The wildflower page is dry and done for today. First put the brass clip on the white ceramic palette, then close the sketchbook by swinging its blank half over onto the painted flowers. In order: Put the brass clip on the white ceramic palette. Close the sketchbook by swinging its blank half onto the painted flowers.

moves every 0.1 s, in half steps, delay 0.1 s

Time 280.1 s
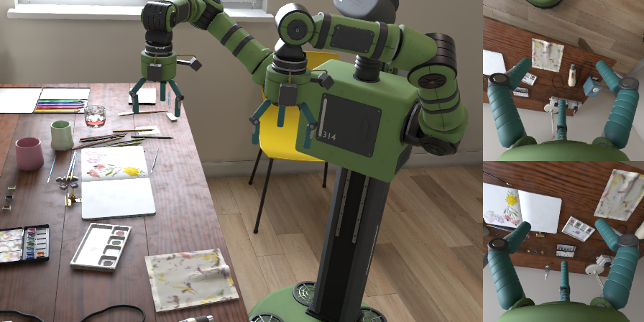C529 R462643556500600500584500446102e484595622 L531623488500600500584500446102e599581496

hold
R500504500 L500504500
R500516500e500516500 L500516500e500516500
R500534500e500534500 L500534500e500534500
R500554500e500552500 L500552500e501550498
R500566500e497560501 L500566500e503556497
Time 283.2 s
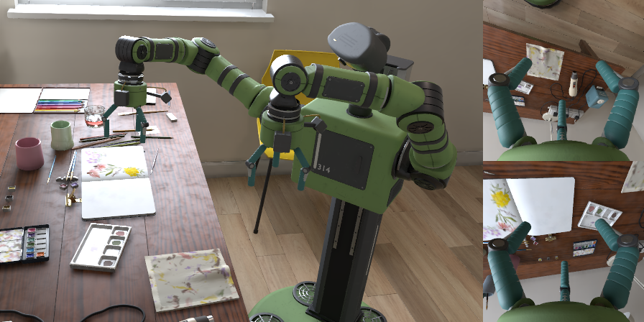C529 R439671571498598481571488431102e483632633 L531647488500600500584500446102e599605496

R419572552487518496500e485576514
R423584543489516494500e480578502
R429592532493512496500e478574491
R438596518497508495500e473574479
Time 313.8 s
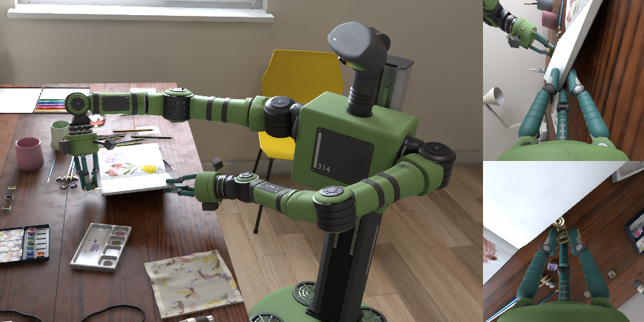C529 R411712574518592464510462408023e468663612 L469704566409526533541569560016e567670499

hold
R488498505
hold
hold
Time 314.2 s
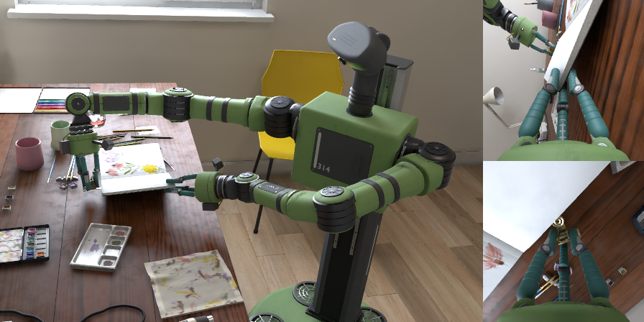C529 R411712575518591464499463407023e468663613 L469704566409525532541569560016e567670499

R487498500501506503500
R487496500500498506500
R488496498496486511500 L518500510
R488496498495476515500
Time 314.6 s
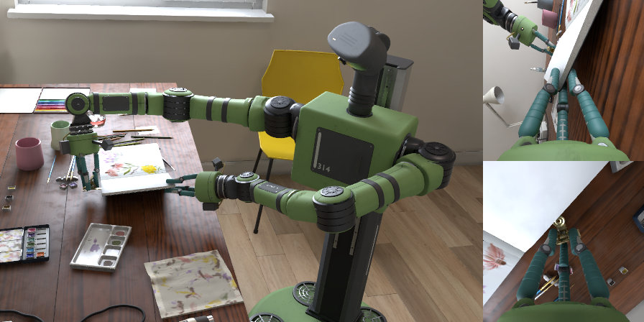C529 R411712575518592464500464407023e468663612 L469704567409525532540570560016e567670499

R488496498495470515500
R488498498495468515500
R488496498495466517500
R490496499494464519500
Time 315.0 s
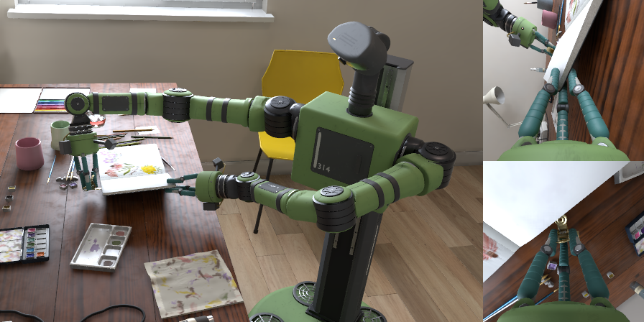C529 R410712575518592464518461410020e468663611 L469704567409525532540570560016e567670499

R490498499494464519500
R489498496494462519500
R489496494494460519500
R489496494493458521500
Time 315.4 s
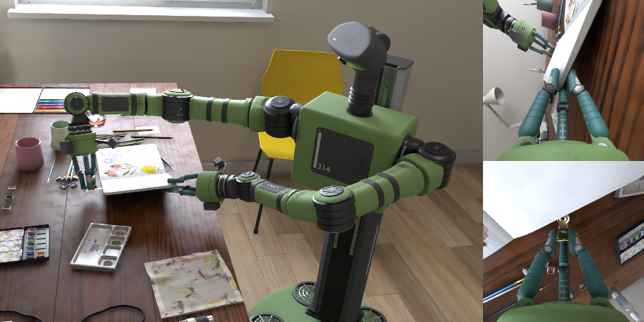C529 R410712574518592465539460417019e468663610 L470704567409526532541570559017e567670499

R491496495493458521500
R491496495493456523500
R492496493493454523500
R491496495493454523500
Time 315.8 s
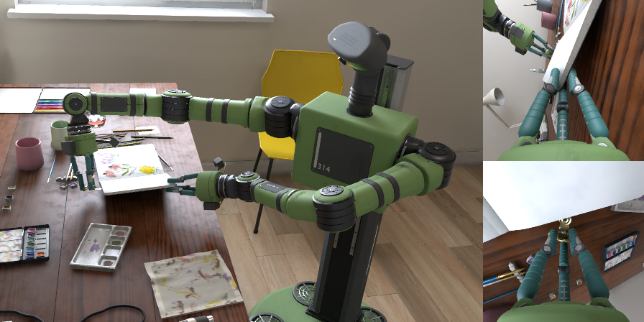C529 R410711572519592465558461428021e467663609 L470704568409526533541570559016e567670500

R493496496491458520500
R494496500491462520500
R495496503495470517500
hold
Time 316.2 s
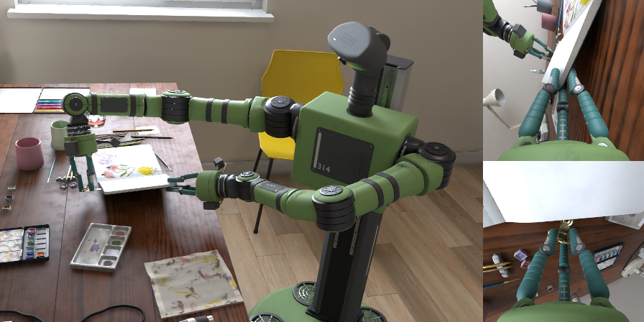C529 R411711570518592466573464441023e467663609 L470704568409526533541570558017e567670500

R492498506497484510500
hold
hold
hold
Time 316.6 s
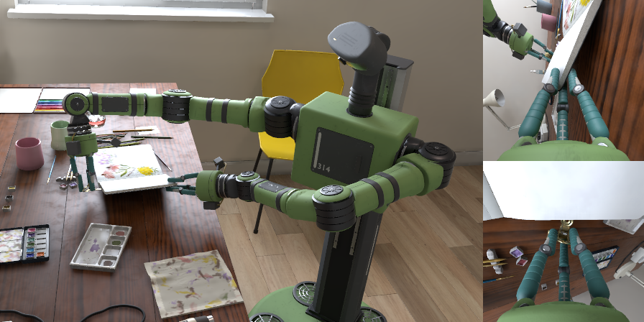C529 R411710570517593466577466446023e468663610 L470704568409526533541570558016e567670500

hold
hold
R491502508498490506500 L514500496
R491502508498486508500 L516498497
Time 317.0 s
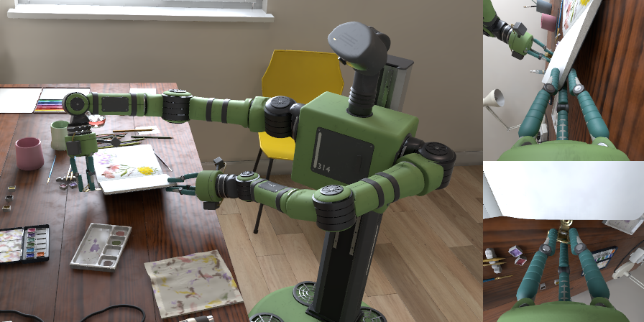C529 R411710570517592466578466447023e468663610 L470704568409526533542570558017e567670500

R492500506497480510500 L518498497
R492498504496476513500 L520498498
R491498501495470515500 L520498498
R492498499493466517500 L521498498
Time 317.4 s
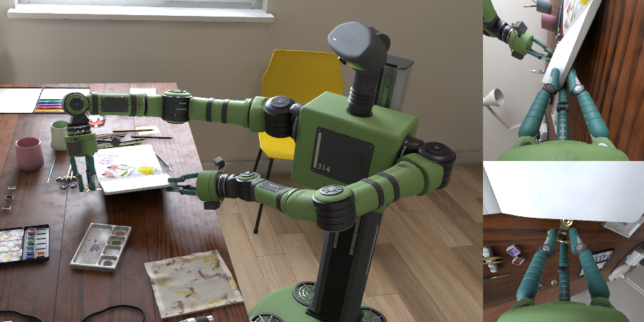C529 R411710569518592466581467452023e468663609 L470704568409526533541570559016e567670499

R492498499493464517500
R489498501493466517500 L520500498
R488498505495472515500
hold
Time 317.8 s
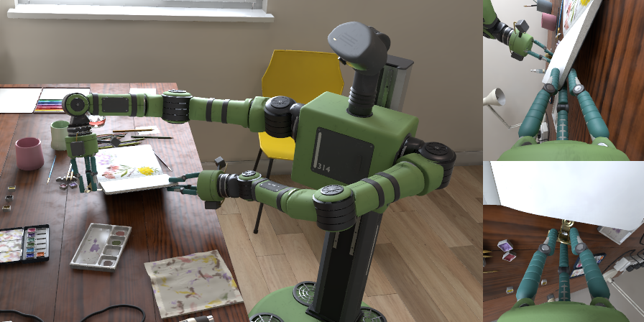C529 R412710568518593467588470463025e468663609 L470704568409526533541570558016e567670499

R487498507
hold
hold
hold
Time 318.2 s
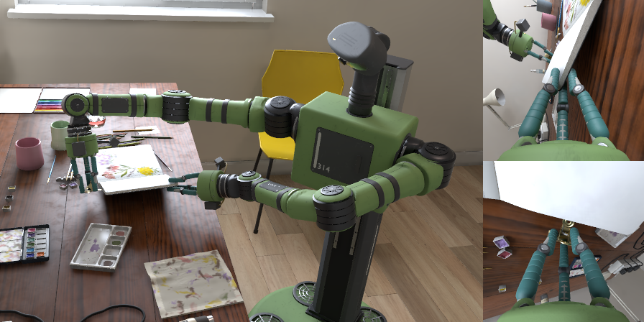C529 R412710568518593467590471469026e468663609 L470704568409526533541570558016e567670499

hold
hold
hold
R487498508498496508500
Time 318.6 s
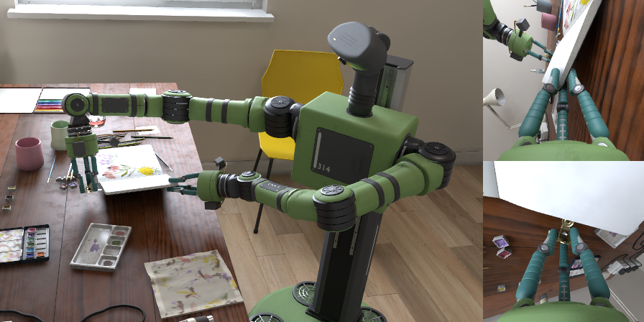C529 R412710568519593467591471470025e468663609 L470704568409526533541570558016e567670499

hold
hold
hold
hold
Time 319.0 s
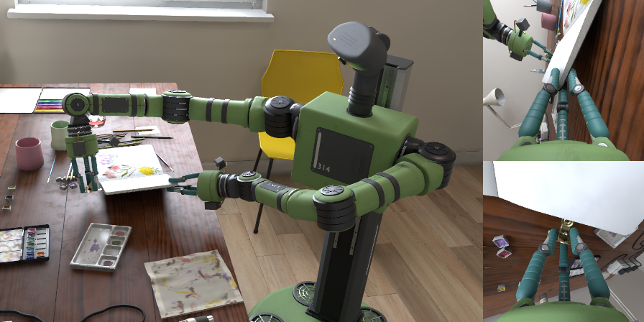C529 R412710568518593467591471470025e468663609 L470704568409526533541570558016e567670499

R486500510499504504500
R486500512500514500500 L521498500
R488500513504528495500e499492504
R488500513505536491500
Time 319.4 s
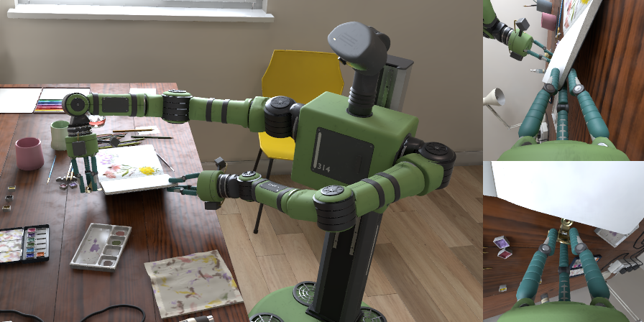C529 R412710568518592467590470467024e468663610 L470704568409526533541570559016e567670499

R488500511506542489500 L522500503
R489500509506544489500 L522500503
R487500507506544489500
R487500507506546489500
